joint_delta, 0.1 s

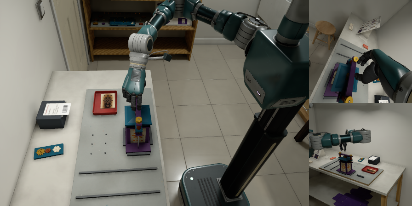R joints 95 52 -100 108 102 -48 -19, 507 -73 268, 0 -1 -100, 35 94 -1, 31, tips 14 24 124, 24 69 125, 6 69 125, -10 40 66, -22 39 60. Torso joints 784. Base. Camera 609 552 916, -18 -68 -71, -98 20 6

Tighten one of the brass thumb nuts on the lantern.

R465455539423622421255499t500500500i500500500m500499500r500500499l500500500 T502
